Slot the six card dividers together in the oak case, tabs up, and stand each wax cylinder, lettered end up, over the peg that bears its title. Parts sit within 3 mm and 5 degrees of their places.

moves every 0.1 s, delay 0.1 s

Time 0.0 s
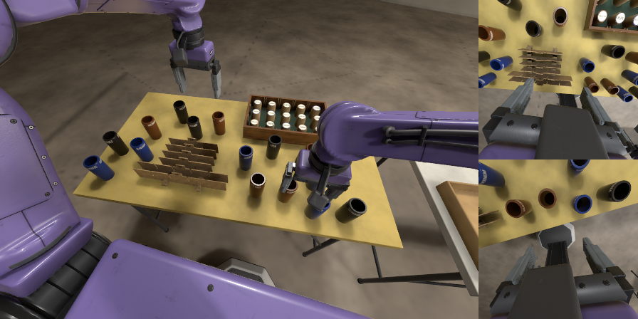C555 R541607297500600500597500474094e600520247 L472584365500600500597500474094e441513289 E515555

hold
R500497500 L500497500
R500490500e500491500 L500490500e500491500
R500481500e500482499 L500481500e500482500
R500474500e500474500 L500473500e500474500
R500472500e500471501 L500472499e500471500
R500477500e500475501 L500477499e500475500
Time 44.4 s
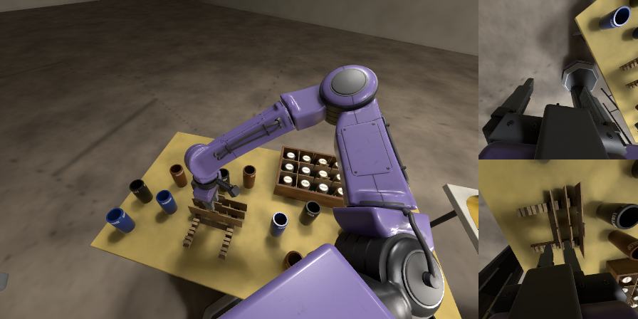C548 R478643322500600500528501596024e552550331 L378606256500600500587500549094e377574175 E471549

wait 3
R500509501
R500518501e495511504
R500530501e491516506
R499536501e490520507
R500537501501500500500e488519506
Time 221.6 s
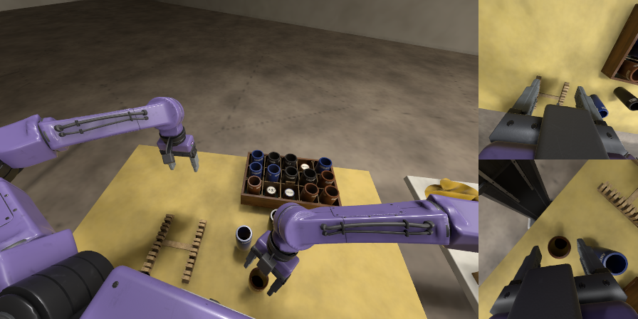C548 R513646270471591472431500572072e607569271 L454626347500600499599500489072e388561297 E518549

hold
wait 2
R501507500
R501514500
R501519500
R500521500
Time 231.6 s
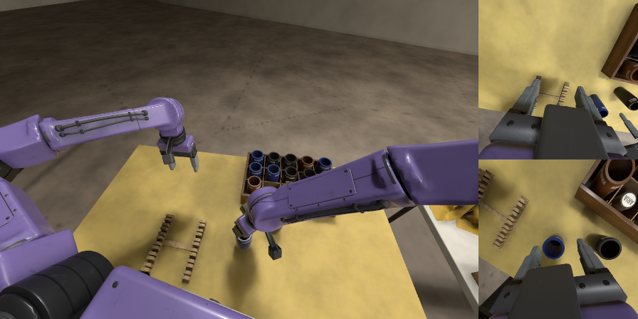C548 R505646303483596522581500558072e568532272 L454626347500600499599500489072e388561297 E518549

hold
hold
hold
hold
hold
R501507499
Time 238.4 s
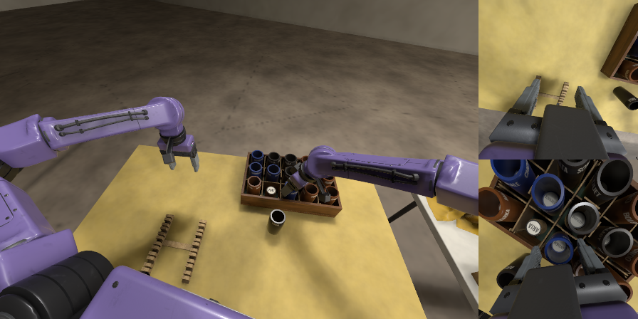C548 R550651344484596522581500559072e601556272 L455624347500600500599500489072e388559297 E518549

R526457475497506498500 L555499478505501500500
R538463463496509498500e527471460 L565508474506501499500e535478525
R547472455495511497500e531476454 L569514473507501499500e542480528
R551479450494512497500 L570518472507501498500e548481529
R552484447494513497500 L571520472507502498500e555482530
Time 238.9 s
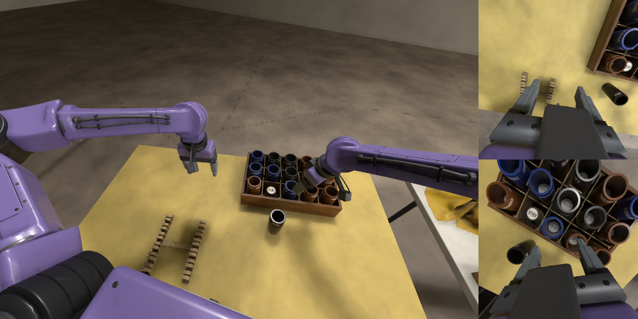C548 R561637334488597520586500551072e611546258 L476625339500600507599501489072e401551306 E518549

R553487446493513497500 L570521472507502498500e561484528
R553490445493514497500 L570522472508502498500e567487526
R554491445492514497500 L570522472508502498500e571491523
R554491445492514497500 L570523473508502498500e574494519
R554491445492514497500 L570524473508502498500e578497514
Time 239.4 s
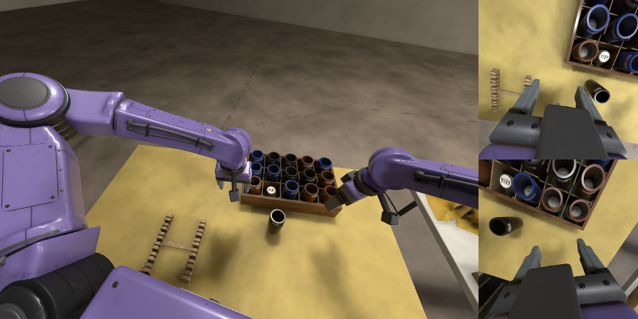C548 R582632314495599514593500536072e622544236 L502632329501599516599502487072e427545316 E518549

R553491445492514498500 L569525473507502497500e580502508
R553492444492513498500 L568527473507501497500e580507503
R551492445492513499500e519542434 L561527475506501498500e571511499
R548493448493511499500e519568435 L548526480505501498500
R543493452493510499500e516596444 L535522485
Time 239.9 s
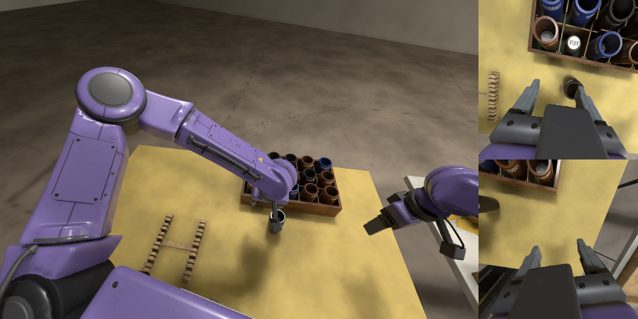C548 R602628293498600506598501518072e629556210 L526642319502597525599501485072e456547318 E518549

R537495460494508499500e507604458 L521514492
R530496469
R520499480497504498500
hold
hold
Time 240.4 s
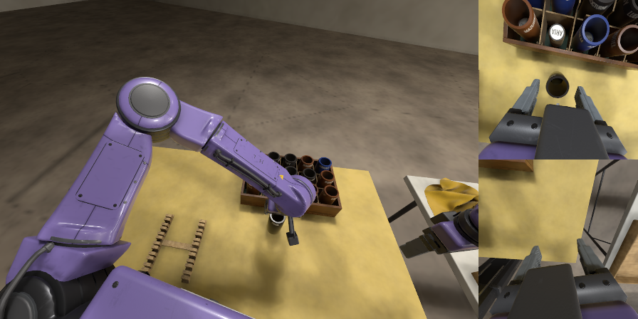C548 R614626280498600501600501510072e630586199 L533647317504596527599500485072e461549317 E518549

hold
R501500499
hold
hold
hold
L500507499
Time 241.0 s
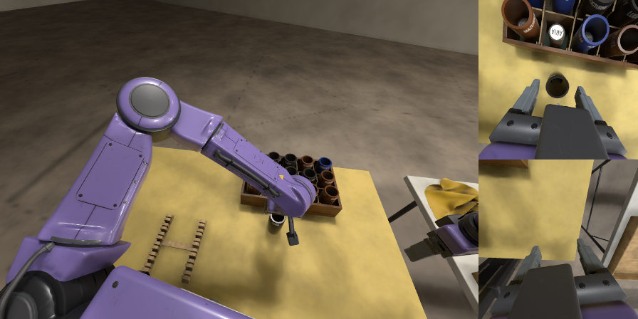C548 R615626279500600500600500509072e630587198 L533647317504596527599500485072e462549317 E518549

L500514498
L500520498
L500521499
L500519500
L500516500501501500500
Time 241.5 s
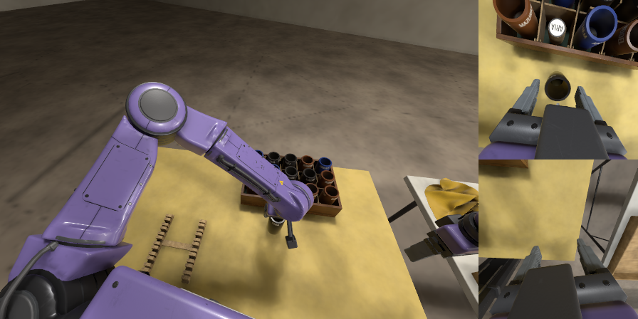C548 R615626279500600500600500509072e630587198 L534653316504596527599500485072e464552318 E518549

L500512500
hold
L500503500500500500500
hold
hold
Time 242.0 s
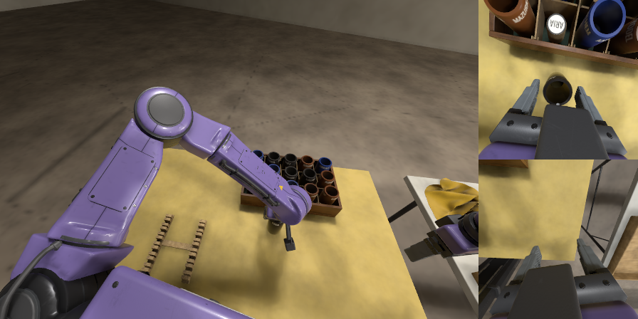C548 R615626279500600500600500509072e630587199 L534656316504596527599500484072e466554318 E518549

L500500500500500500477
Le498503502
hold
hold
L500497500
L500487500500500500493
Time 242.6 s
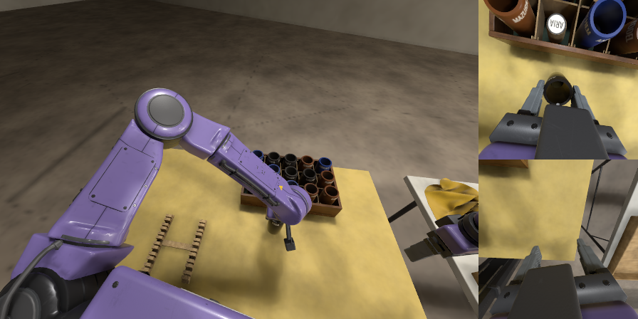C548 R615626279500600500600500509072e630587198 L534656316504596527599500484053e465555318 E518549

L500473501500502500504
L500459506500508500500e479481499
L500451512500516500500e469482501
L499450520500522500500e463489504
L499454526500525500500e462495505
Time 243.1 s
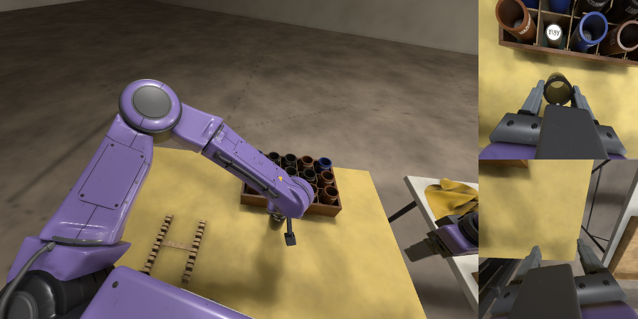C548 R615626279500600500600500509072e630587199 L534644318507596527597500475053e457549318 E518549

L499461531500526500500
L499466534500526500500
L499470537500526500500
L499473540500526500500
L498476543500527500500e476517507
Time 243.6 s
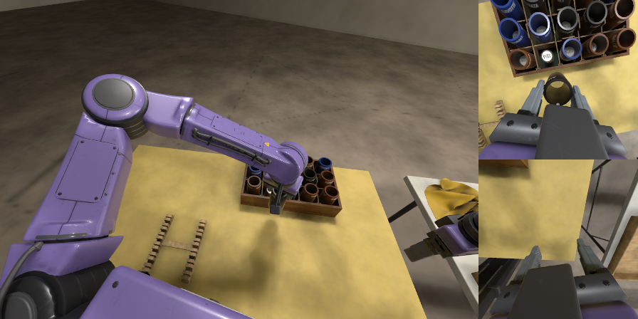C548 R615626279500600500600500509072e630587198 L534630330515596523583500444053e445550320 E518549

L498479544500526499500e480519507
L498486542501523499500e484519506
L498495535500518499500e491518505
L498500523501512500500e496514504
Le498508502
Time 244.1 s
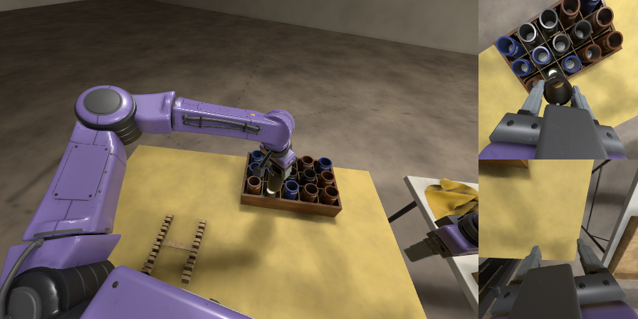C548 R615626279500600500600500509072e631587198 L533624345522596517562499422053e439557322 E518549

L500500505
hold
hold
hold
hold
L500511499
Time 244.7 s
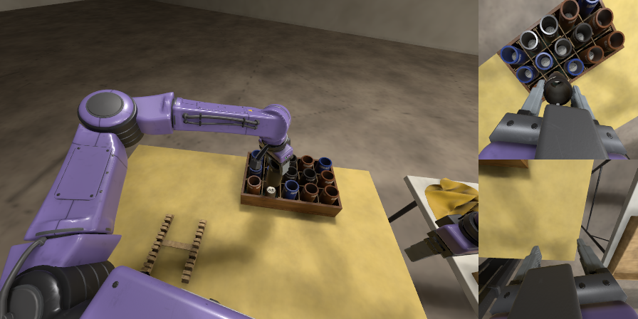C548 R615626279500600500600500509072e630586198 L533624348522596517559500419053e439558323 E518549

L501523499
L501538499
L500545499e504521505
L500548500e504523505
L499547499e505524505
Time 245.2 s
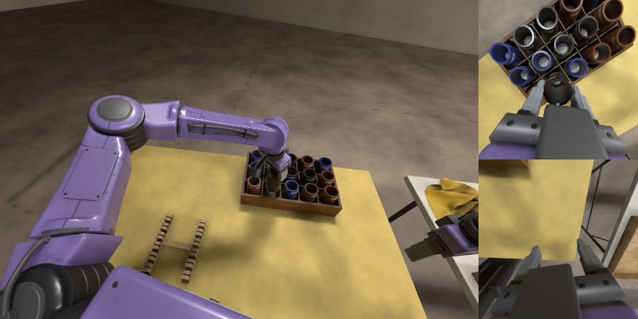C548 R615626279500600500600500509072e630586198 L533637347522596517559500419053e441563324 E518549

L500543499e505522504
L500538499
L499531500
L500523500
L499515500
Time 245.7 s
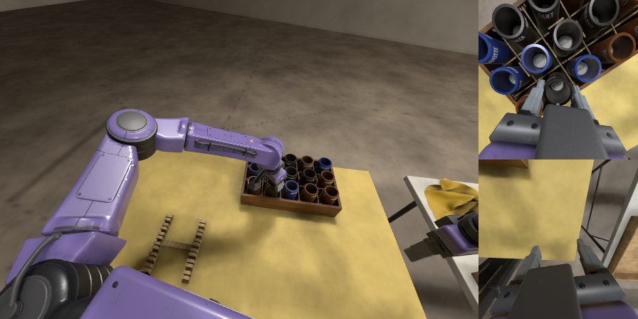C548 R615626279500600500600500509072e630587198 L533651347522596517559500419053e443570325 E518549

hold
hold
hold
hold
L500500500499500500519
hold
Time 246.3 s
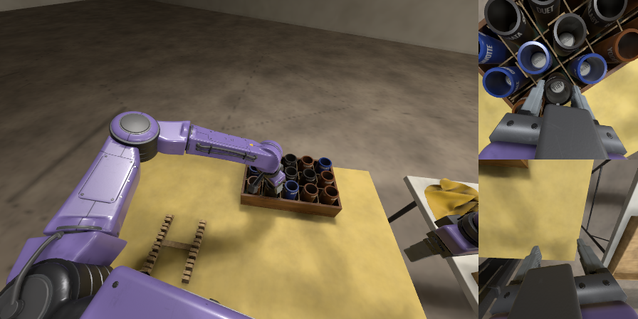C548 R615626279500600500600500509072e630587198 L533653347523596517559500419053e443571325 E518549

hold
hold
L500498500
L500489500
L499478499
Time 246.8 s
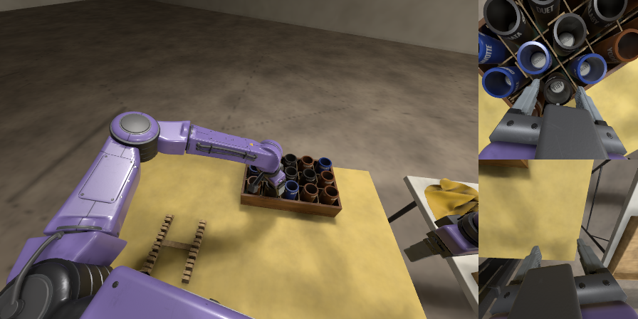C548 R615626279500600500600500509072e630587198 L533653347522596516559499419072e443571325 E518549

L497463496e490481497
L493452492e485476496
L485448483e476474494
L476450474
L468456465
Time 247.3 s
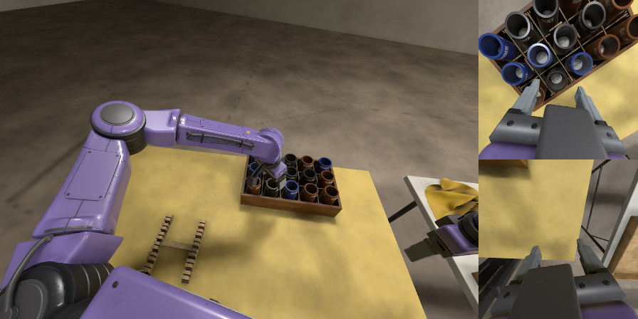C548 R615626279500600500600500509072e630587198 L530636343523596516559499419072e436562324 E518549

L463462460
L461466457e457478484
L461470457e458482483
L466475462e464487484
L472480470e472490486
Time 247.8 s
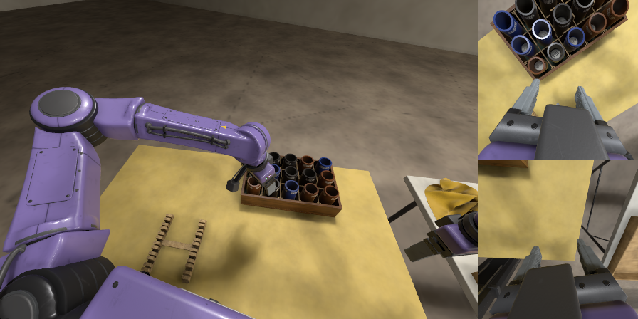C548 R615626279500600500600500509072e630587199 L516623328523596517559500419072e421553318 E518549

L482488480
hold
hold
hold
hold
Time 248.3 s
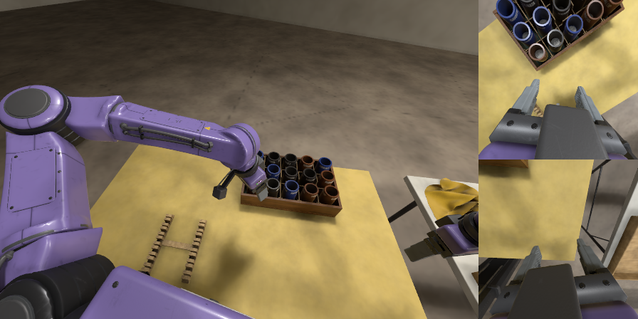C548 R615626279500600500600500509072e630587198 L511620323523596516559500419072e416552316 E518549

hold
hold
hold
hold
hold
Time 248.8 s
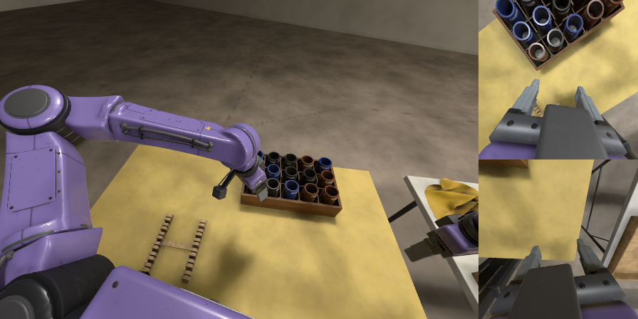C548 R615626279500600500600500509072e630587198 L511620323522596516559499419072e416552316 E518549

hold
hold
hold
hold
hold
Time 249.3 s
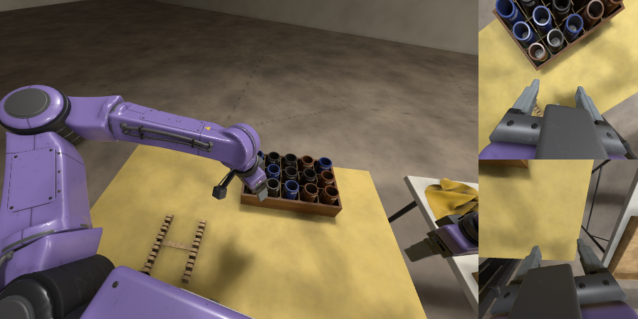C548 R615626279500600500600500509072e630587198 L511620323522596516559499419072e416552316 E518549

done
